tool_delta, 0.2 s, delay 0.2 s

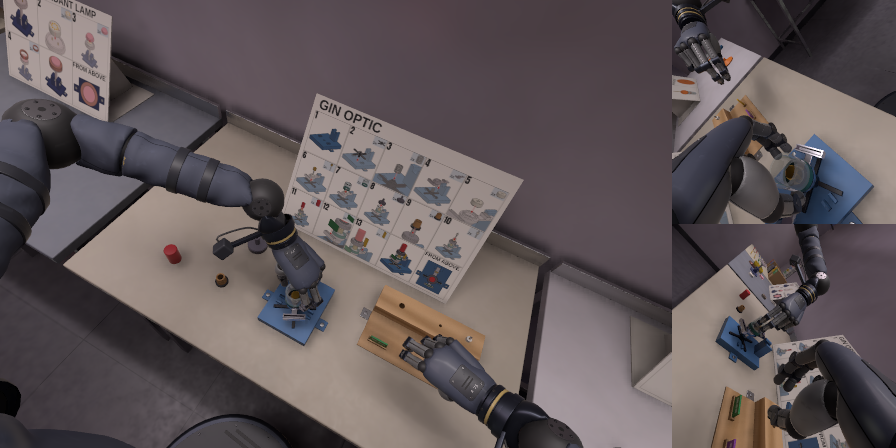R 217 615 145, -14 87 46, -74 -40 53, 24, tips 15 27 124, 24 66 126, 6 66 126, -10 40 66, -21 39 60. L -6 662 283, -1 100 0, -73 -1 68, 48, tips 15 -15 124, 24 -78 125, 6 -78 125, -10 -41 60, -22 -40 55. Camera 1647, 10 82 57, 99 -12 0

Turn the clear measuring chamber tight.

R500499500500500500499t500500500i500499500m499500500r500500500l500500499 L499499499500500452501t500500500i500500500m500500500r500501506l501501504
